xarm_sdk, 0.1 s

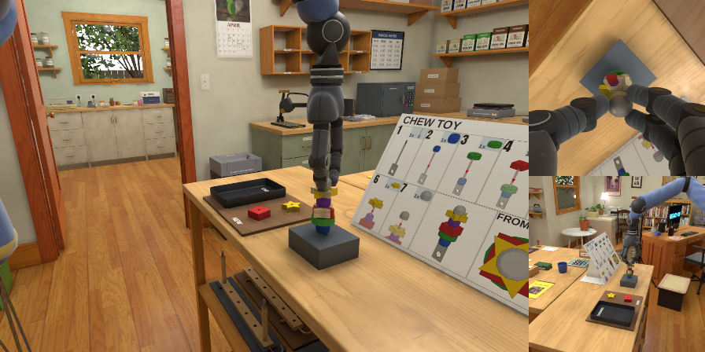R 545 -594 164, 0 0 -100, 97 23 0, 16, tips 0 -19 176, 15 19 178, -15 20 178. Base. Camera -42 -854 354, 79 54 -28, 56 -83 -2
arm.set_servo_cartesian([544.8, -594.0, 164.3, 180.0, 0.2, 103.2])
arm.set_gripper_position(92)
arm.move_thumb(0.0, -19.2, 176.2)
arm.move_index(15.2, 19.3, 177.9)
arm.move_middle(-15.2, 20.1, 177.9)
base.move(0.0, 0.0, 0.0)

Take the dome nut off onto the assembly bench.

arm.set_servo_cartesian([545.8, -595.2, 164.6, 180.0, 0.1, 127.7])
arm.set_gripper_position(8)
arm.move_thumb(0.0, -7.9, 172.2)
arm.move_index(15.2, 11.2, 175.6)
arm.move_middle(-15.2, 10.4, 174.1)
base.move(0.1, 0.1, 0.0)
